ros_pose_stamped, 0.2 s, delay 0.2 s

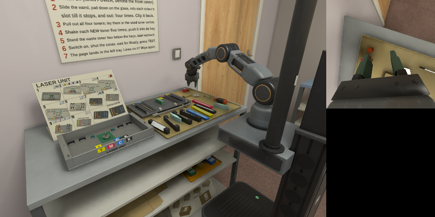R 706 -133 74, 25 -32 -91, -88 -46 -8, 47. Base. Camera -320 853 495, 76 -51 -40, -58 -82 -4
pose: {position: {x: 0.7056, y: -0.1328, z: 0.0745}, orientation: {x: 0.833, y: -0.513, z: 0.197, w: 0.073}}
gripper: {position: 0.0468}
base: {forward: 0.0000, left: 0.0000, turn_left: 0.000}

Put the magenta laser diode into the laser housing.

pose: {position: {x: 0.7514, y: -0.1010, z: 0.0685}, orientation: {x: 0.844, y: -0.466, z: 0.234, w: 0.125}}
base: {forward: 0.0001, left: 0.0000, turn_left: 0.000}
